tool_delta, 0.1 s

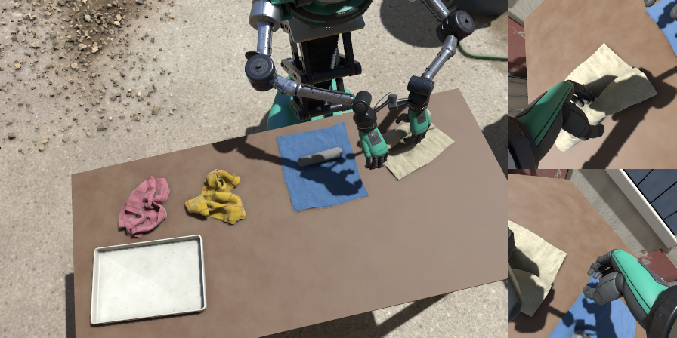R 307 1249 609, -1 100 0, 45 1 -89, 24, tips 15 27 124, 21 66 125, 4 66 125, -13 67 122, -27 69 109. L 441 1315 744, -18 93 32, -42 -36 83, 55, tips 15 -12 124, 21 -81 125, 4 -82 125, -12 -82 122, -27 -83 109. Base. Camera 2154, -6 91 42, 100 7 0

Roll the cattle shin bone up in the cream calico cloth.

R500500500500500500501t500499500i500501500m500501500r500500500l499499500 L500500502516499497499t500500500i500500500m500501500r500500500l500500501 B500500500
